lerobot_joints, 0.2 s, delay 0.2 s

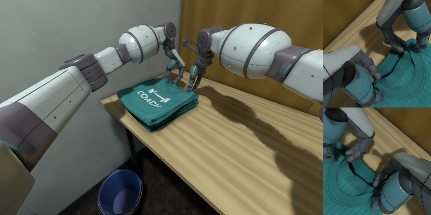R joints 130 0 -89 58 85 -79 59, 860 229 92, -40 12 -91, 92 6 -39, 26, tips 22 33 153, 30 80 155, 6 80 154. L joints 119 40 -68 57 89 -92 -19, 896 360 90, -40 12 -91, -71 58 39, 28, tips 22 -33 153, 30 -80 155, 6 -82 154. Torso joints 279. Base. Head 31 38. Camera 252 44 441, 68 41 -61, 52 -86 0
{"right_j1.pos": 129.6, "right_j2.pos": 0.5, "right_j3.pos": -88.9, "right_j4.pos": 58.2, "right_j5.pos": 84.9, "right_j6.pos": -78.9, "right_j7.pos": 58.7, "right_grip.pos": 22, "right_thumb_x.pos": 21.9, "right_thumb_y.pos": 33.1, "right_thumb_z.pos": 153.3, "right_index_x.pos": 29.9, "right_index_y.pos": 80.2, "right_index_z.pos": 154.7, "right_middle_x.pos": 6.0, "right_middle_y.pos": 79.6, "right_middle_z.pos": 154.4, "left_j1.pos": 119.4, "left_j2.pos": 40.0, "left_j3.pos": -68.2, "left_j4.pos": 57.0, "left_j5.pos": 88.8, "left_j6.pos": -91.6, "left_j7.pos": -18.6, "left_grip.pos": 23, "left_thumb_x.pos": 21.8, "left_thumb_y.pos": -32.7, "left_thumb_z.pos": 153.2, "left_index_x.pos": 29.8, "left_index_y.pos": -80.2, "left_index_z.pos": 154.5, "left_middle_x.pos": 5.9, "left_middle_y.pos": -81.9, "left_middle_z.pos": 154.1, "t1.pos": 279.0, "forward.pos": 0.0, "left.pos": 0.0, "turn_left.pos": 0.0, "pan.pos": 31.0, "tilt.pos": 37.9}

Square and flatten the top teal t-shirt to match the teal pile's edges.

{"right_j1.pos": 129.6, "right_j2.pos": 0.5, "right_j3.pos": -88.9, "right_j4.pos": 58.2, "right_j5.pos": 84.9, "right_j6.pos": -78.9, "right_j7.pos": 58.7, "right_grip.pos": 10, "right_thumb_x.pos": 21.2, "right_thumb_y.pos": 40.4, "right_thumb_z.pos": 153.3, "right_index_x.pos": 29.9, "right_index_y.pos": 71.7, "right_index_z.pos": 154.7, "right_middle_x.pos": 6.0, "right_middle_y.pos": 71.5, "right_middle_z.pos": 154.4, "left_j1.pos": 119.4, "left_j2.pos": 40.0, "left_j3.pos": -68.2, "left_j4.pos": 57.0, "left_j5.pos": 88.8, "left_j6.pos": -91.6, "left_j7.pos": -18.6, "left_grip.pos": 13, "left_thumb_x.pos": 21.3, "left_thumb_y.pos": -39.1, "left_thumb_z.pos": 153.2, "left_index_x.pos": 29.8, "left_index_y.pos": -72.0, "left_index_z.pos": 154.6, "left_middle_x.pos": 6.0, "left_middle_y.pos": -75.4, "left_middle_z.pos": 154.1, "t1.pos": 279.0, "forward.pos": 0.1, "left.pos": 0.0, "turn_left.pos": 0.0, "pan.pos": 30.9, "tilt.pos": 37.9}
